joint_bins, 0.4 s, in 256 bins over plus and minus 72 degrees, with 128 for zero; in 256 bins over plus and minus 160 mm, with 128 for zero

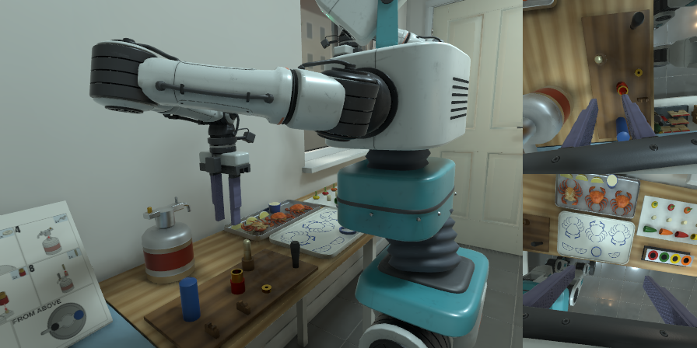R joints 166 62 -129 100 -53 115 -146, 329 -370 482, 0 0 -100, 0 -100 0, 128. L joints 105 50 -108 122 -85 80 -18, 381 196 191, 1 1 -100, -100 -4 -1, 45. Torso joints 404. Base. Camera -166 671 441, 65 -73 -20, -75 -66 -6

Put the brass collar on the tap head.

128 128 128 128 128 128 128 255 117 126 118 150 106 117 169 91 129 128 128 128
